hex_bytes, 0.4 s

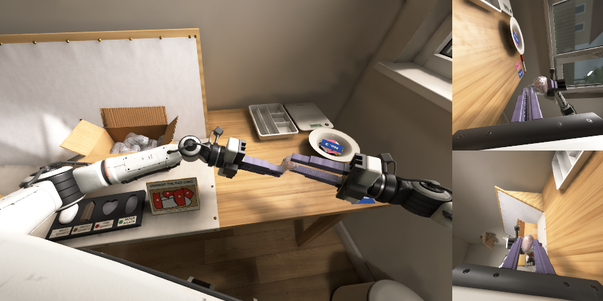R 191 369 286, -87 15 47, 13 99 -7, 30. L 150 406 284, 96 24 -12, 24 -97 -5, 5. Base. Head 15 48. Camera 529, 0 74 67, 100 0 0

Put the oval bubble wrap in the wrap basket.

7F08037F6800800800D488208027FA800800800FFF800800800800800
